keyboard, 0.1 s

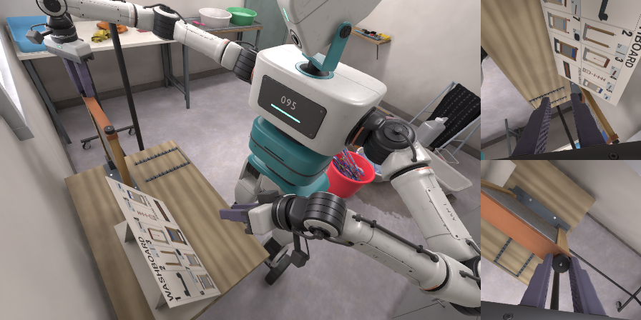R -469 452 707, 0 100 0, -92 0 38, 26. L 43 504 313, -56 72 42, -77 -26 -57, 32. Base. Camera 832, 9 71 70, 99 -13 0

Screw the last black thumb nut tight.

R> z15
